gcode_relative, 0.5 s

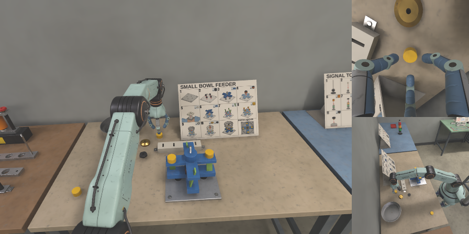R 635 -94 60, 1 0 -100, 100 4 1, 51, tips 0 -33 146, 29 17 146, -29 17 146. Base. Camera -283 -193 718, 84 0 -54, -3 -100 -5

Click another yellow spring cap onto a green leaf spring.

G91 G1 X-0.9 Y0.2 Z-37.7 A0.0 B0.0 C0.0 S51.0
